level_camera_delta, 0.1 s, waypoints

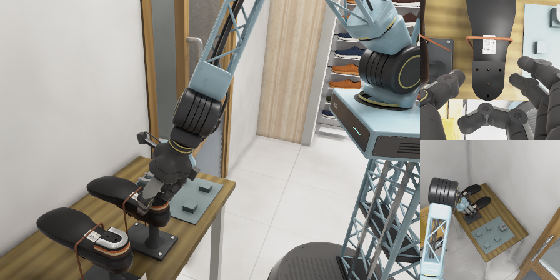R -125 476 628, -38 91 20, 42 -2 91, 71, tips 0 -52 176, 30 51 178, 0 42 178, -30 -25 119. Camera 648, 1 45 89, 100 -3 0

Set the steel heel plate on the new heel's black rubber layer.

R500499500500500500494t500505499i500500500m500499500r500500500
